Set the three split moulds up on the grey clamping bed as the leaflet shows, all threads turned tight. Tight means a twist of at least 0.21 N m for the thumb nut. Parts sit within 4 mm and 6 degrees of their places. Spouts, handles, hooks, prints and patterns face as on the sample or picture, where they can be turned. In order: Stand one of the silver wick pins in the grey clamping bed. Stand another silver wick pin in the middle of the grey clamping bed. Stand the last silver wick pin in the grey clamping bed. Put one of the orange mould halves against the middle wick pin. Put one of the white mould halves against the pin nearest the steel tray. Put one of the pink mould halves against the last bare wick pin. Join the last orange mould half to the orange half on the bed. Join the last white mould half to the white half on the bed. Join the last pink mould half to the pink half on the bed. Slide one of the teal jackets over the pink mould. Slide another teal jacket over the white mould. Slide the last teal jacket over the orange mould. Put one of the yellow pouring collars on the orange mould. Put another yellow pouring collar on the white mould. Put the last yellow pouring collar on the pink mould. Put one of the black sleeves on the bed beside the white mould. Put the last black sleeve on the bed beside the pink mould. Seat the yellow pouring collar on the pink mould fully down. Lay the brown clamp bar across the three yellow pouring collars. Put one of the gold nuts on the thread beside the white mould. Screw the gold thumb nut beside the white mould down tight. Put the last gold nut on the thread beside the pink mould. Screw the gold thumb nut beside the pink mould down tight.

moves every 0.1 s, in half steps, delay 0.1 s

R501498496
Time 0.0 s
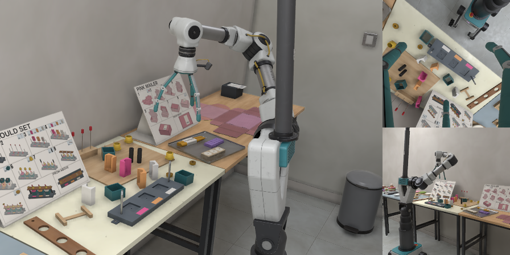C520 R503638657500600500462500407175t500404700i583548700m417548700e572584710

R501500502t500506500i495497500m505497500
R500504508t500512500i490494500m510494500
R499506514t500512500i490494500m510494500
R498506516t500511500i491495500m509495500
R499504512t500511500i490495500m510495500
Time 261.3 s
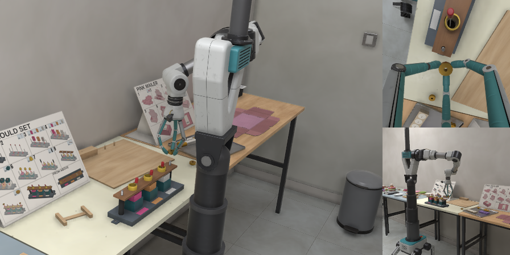C520 R496691683499600500421499561023t500481699i515508699m485509699e564575719

R501494453500438500500
R500502463500454500500
R500510473500470500500
R502510484
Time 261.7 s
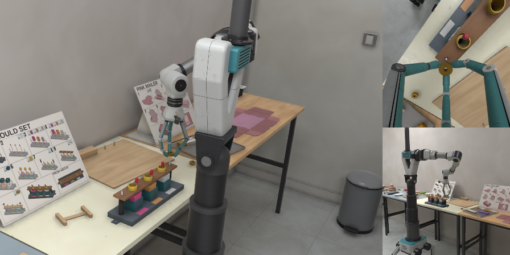C520 R495691677499600500405499530023t500481699i515508699m485509699e560574720

R502504490500494500500
hold
Rt500512496m514489494
hold
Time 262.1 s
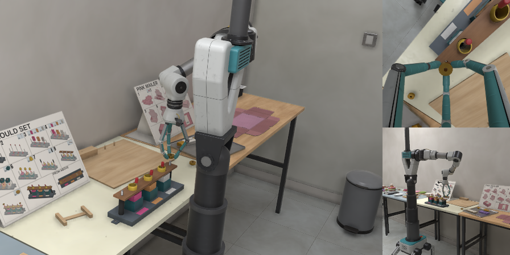C520 R496692675499600500403499525023t500481699i515508699m485509699e558575720

R500500498
R499508498
R498516500
R499518498
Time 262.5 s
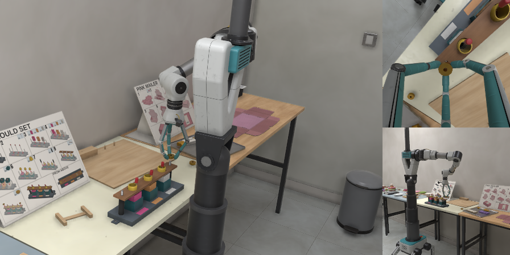C520 R496693675500600500403499525023t500481699i515508699m484508699e558575720

R499518498
R501516496
R501516496
R501514496
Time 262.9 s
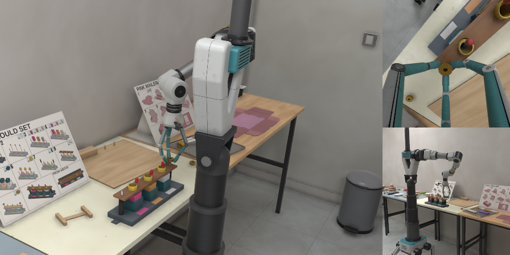C520 R495696675500600500403500525023t500481699i515508699m484508699e555576720

R500512498
R500508498i486489494m515491494
hold
hold
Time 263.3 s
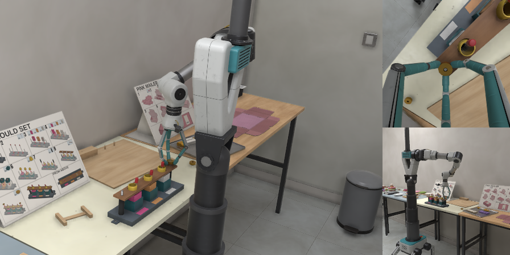C520 R495699675500600500403499526023t500480698i515508699m484508698e554577721

hold
R503500497500504500500
R503500497500522498500
R503500497500546498500
R503500497500574500500
R503500497500596500500i486489494m513489495
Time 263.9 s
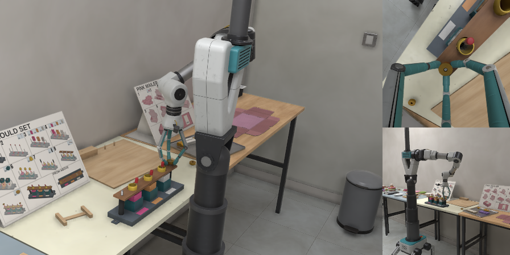C520 R495699675500600500407500536023t500481698i515508699m485509698e553577721

R503500497500616500500
R503500497500628500500e507502497
R501500496500634500500
R501500496500636500500
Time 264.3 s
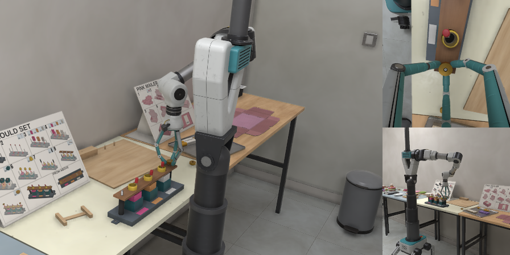C520 R495699676500600500445500584023t500481698i515507699m485509698e555578720

R501500496500638500500
R501500494500638500500
R499500494500638500500
R499500496500638500500e506500499
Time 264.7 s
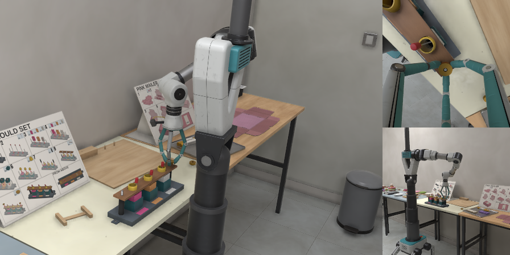C520 R496699676500600500523500597023t500481698i515507698m484509698e556579720

R499500496500638500500
R499498496502638500500
R499498496502640500500
R499500496502640500500
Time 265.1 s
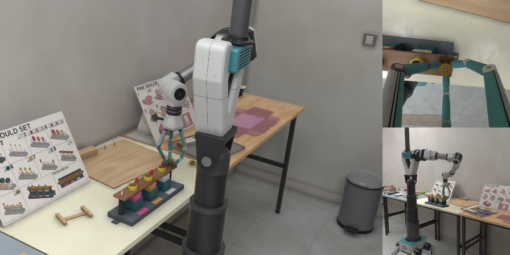C520 R496699676500600500586500551023t500481698i515508698m484509699e556579720

R497500497500638500500
R497498497500638502500t500512497m513488495
R497498497500638502500e509498498
R499500498502638500500
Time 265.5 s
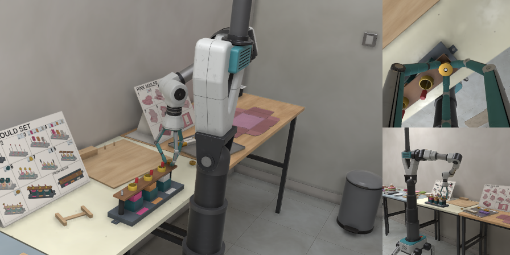C520 R496699675500600500596500472023t500481698i515508698m484509699e557580720

R496500499502638500500
R498500500500638500500
R498498500500638500500
R500498500500638500500i484489494
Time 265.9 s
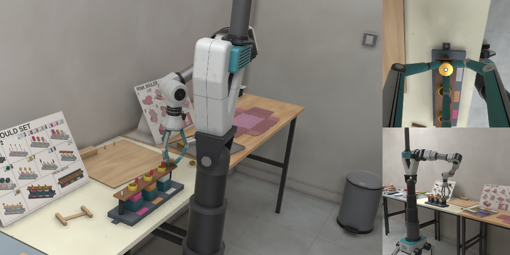C520 R496699675500600500545500411023t500481698i516508699m484509699e557581720

R500500500502638500500
R500498500502636500500e504498499
R500498500500618500500
R500498500500594500500
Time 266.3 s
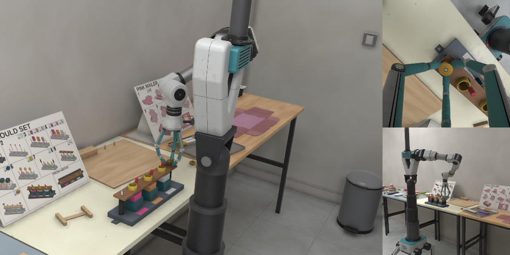C520 R496699675500600500467500406023t500481698i515508699m484509699e558581719

R500500500500558500500
hold
hold
hold
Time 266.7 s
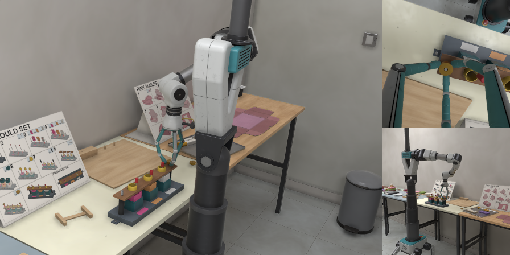C520 R495699675500600500431500428023t500481699i516508699m485508699e558581720

hold
R502498499t500506498i492495497m506494497
R502496499500496500500t500499500i500500501m500500501
R502496499500480500500i501500500m499500500
R502498499500456500500t500498500i501500500m499500500
R500498498502428500500t500498500i502500499m498500499
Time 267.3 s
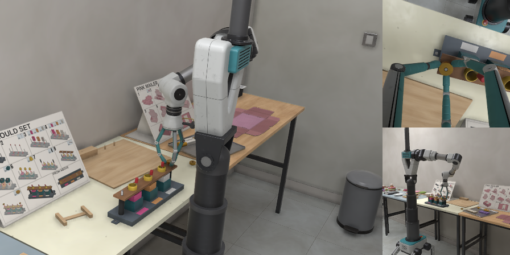C520 R495699675500600500433500426027t500480699i517509700m483510699e558581720

R500498498502406500500t500497500i502500499m498501499
R501498496500388500500t500498500i502500499m498502500
R501498496500378500500e504492501
R501498496500370500500i502502500m498501500
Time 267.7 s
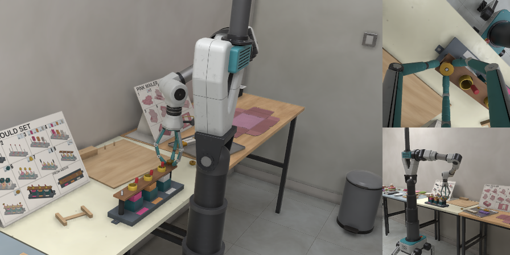C520 R495699675500600500476500403032t500477699i520510699m481510698e558581720

R501498496500368500500t500499501i501502501m498501501
R500498498500366500500i501502501
R500498498500368500500t500498501m498501501
R500498498500366500500t500499500e500490502
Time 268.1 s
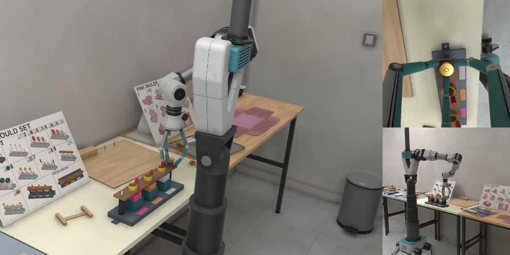C520 R496699675500600500551500414036t500476699i522512699m479512699e558581720

R501498496500368500500
R501496496500366500500
R501496496500368500500
R503498497500366500500
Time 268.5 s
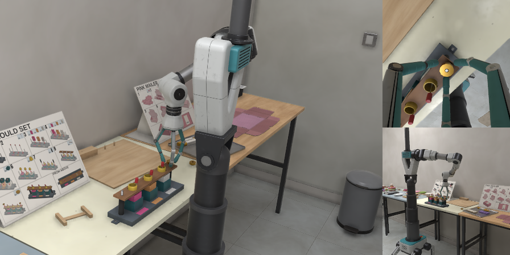C520 R495699675500600500597500476037t500475699i522512699m478512700e557580720

R501498496500366502500
R501498496500366502500e502490500
R500498498500368500500
R500498498500368500500
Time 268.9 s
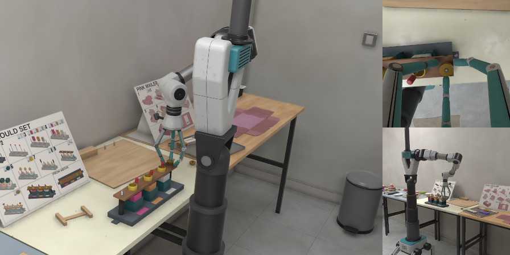C520 R496699675500600500585500552037t500475699i522512699m478512700e556579720

R500498498500368500500
R501498496500366500500
R503498497500366500500
R501498496500366500500
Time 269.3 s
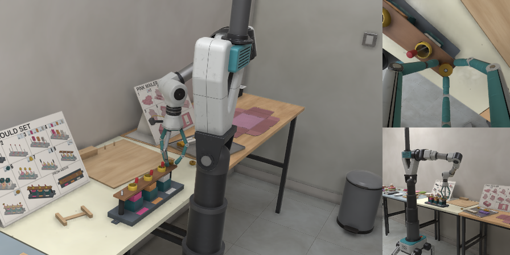C520 R495699675500600500523500597037t500475699i522512699m478512700e555579720

R500498498500368500500e500494500
R500498498500368500500
R500496498500368500500
R501496496500366500500
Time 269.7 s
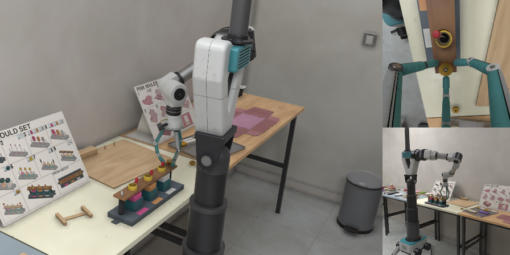C520 R496699676500600500447500585037t500475699i522512699m478512700e555578720

R501498496500370500500e500490502
R501498496500388500500
R501498496500412500500
R501498496500446500500
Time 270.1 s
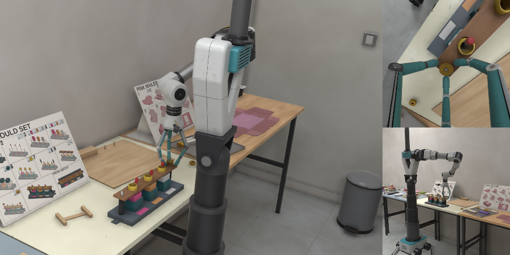C520 R496699675500600500403500525037t500475699i522512699m478512700e554577721

hold
R500498498500492500500
R500498498
hold
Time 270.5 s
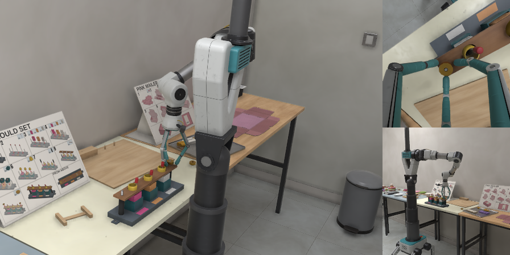C520 R495699675500600500400500501037t500475699i522512699m478512700e553577721

Rt500503500i498499500m503499500
Rt500505500i496498500m505498500
R503500497t500505500i496498500m505497500
Rt500505500i496498500m505497500
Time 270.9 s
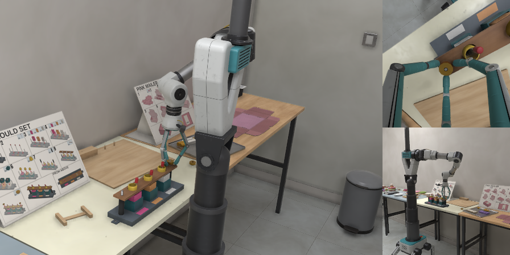C520 R495699675500600500400500501031t500479699i519511699m481511700e553577721

Rt500502499m503498499
Rt500506498i492496498m508495497
R501498496500504500500t500509497i489494496m512493495
R501498496500522500500i489494496
R501498496500544500500
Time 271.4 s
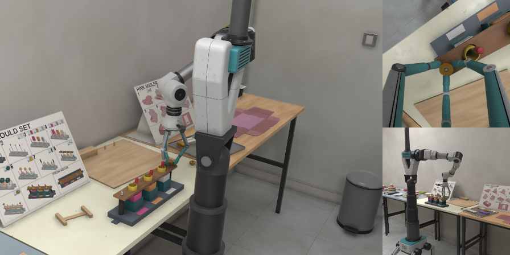C520 R496699675500600500400500503024t500481699i516509699m484509699e553577721

R501498496500572500500
R499498496502594500500
R499498496502612500500
R499496496500624500500e509502498
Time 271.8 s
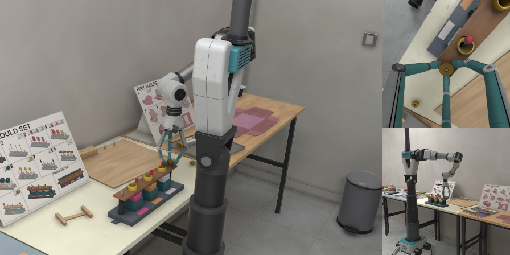C520 R496699675500600500410500544024t500482699i516509699m484509699e554577720

R499498496500632500500
R499496498500634500500t500510497i487493495m513492495
R499498498500634500500t500511496i485492494m515491494
R499496498502634500500t500512496m516490494
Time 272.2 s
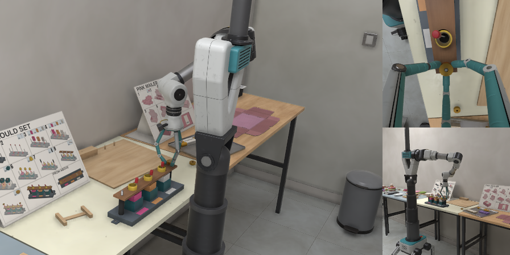C520 R496699675501600500466500594024t500482699i516509699m484509699e554578720

R499496498502634500500m516491494e511500498
R499496498502634500500
R499496498501634502500
R499496498501636502500
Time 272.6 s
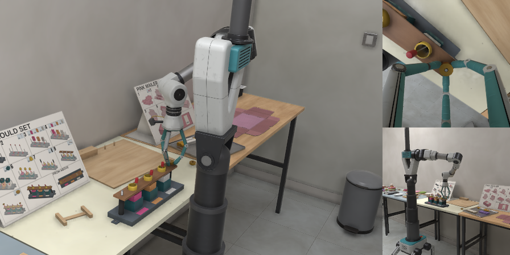C520 R496699675501600500544500590023t500482698i515509699m484509699e555579720

R500496498500636500500
R498496500500636500500e510496500
R500496500500634500500
R500496500502634500500t500509498i488492495m514493495
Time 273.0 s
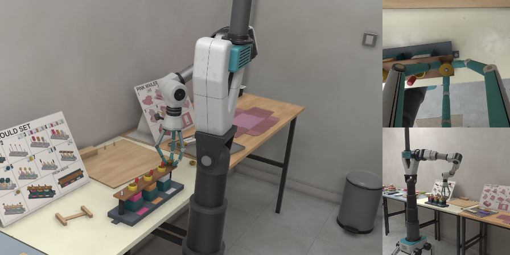C520 R496699675500600499595500531023t500482698i516509699m484509699e556580720

R500496498502634500500t500510497i486491494m516491494
R500496498502634500500i485491494m517491494
R500496500500634500500i484491494m516490494
R500496500500634500500
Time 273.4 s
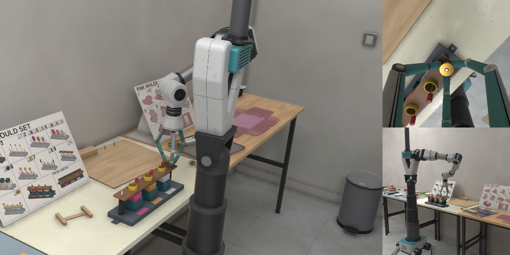C520 R495699675500600500589500454023t500482698i516509699m485510699e557580720

R500496498500636500500
R500496498500636500500e506496499
R500496498500634500500
R500496498500634500500t500506498i489494496m510493496
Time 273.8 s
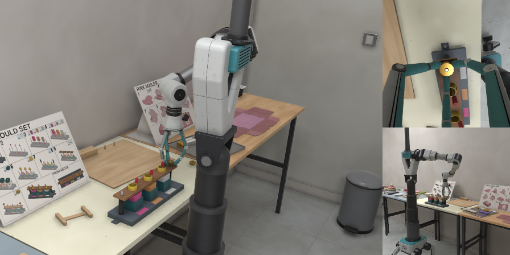C520 R495699675499600500529500404023t500482698i516509699m485510699e558581720

R502496499500634500500i487494496m511492496
R503496497500632500500i488495496m509493497
R501496496500614500500
R501496496500590498500
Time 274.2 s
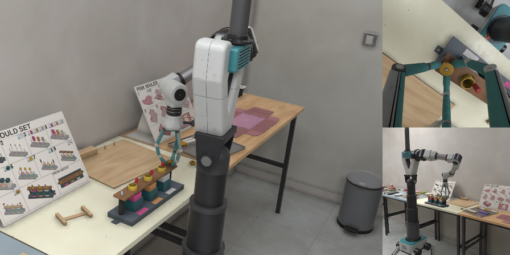C520 R495699675499600500452500412024t500482698i517509699m485509699e558581719

R501496496500554498500m510494496
R501496496500526500500
hold
hold
